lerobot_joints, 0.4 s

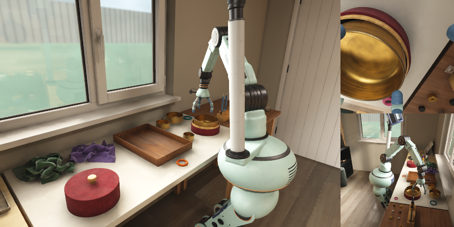R joints 34 34 97 10 45 59, 417 -285 120, 0 5 -100, -17 -98 -5, 126, tips 0 -72 147, 61 35 147, -61 35 147. Torso joints 274. Base. Camera -409 924 586, 64 -69 -33, -73 -69 2
{"j1.pos": 34.4, "j2.pos": 33.9, "j3.pos": 96.8, "j4.pos": 9.6, "j5.pos": 44.9, "j6.pos": 58.8, "grip.pos": 89, "thumb_x.pos": 0.0, "thumb_y.pos": -72.5, "thumb_z.pos": 146.6, "index_x.pos": 60.6, "index_y.pos": 35.0, "index_z.pos": 146.6, "middle_x.pos": -61.0, "middle_y.pos": 35.1, "middle_z.pos": 146.8, "t1.pos": 274.2, "forward.pos": 0.0, "left.pos": 0.0, "turn_left.pos": 0.0}

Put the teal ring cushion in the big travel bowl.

{"j1.pos": 34.7, "j2.pos": 39.0, "j3.pos": 86.5, "j4.pos": 10.5, "j5.pos": 50.2, "j6.pos": 65.7, "grip.pos": 71, "thumb_x.pos": 0.0, "thumb_y.pos": -59.7, "thumb_z.pos": 146.8, "index_x.pos": 50.1, "index_y.pos": 28.8, "index_z.pos": 146.7, "middle_x.pos": -47.7, "middle_y.pos": 27.8, "middle_z.pos": 146.8, "t1.pos": 274.2, "forward.pos": 0.0, "left.pos": 0.0, "turn_left.pos": 0.0}
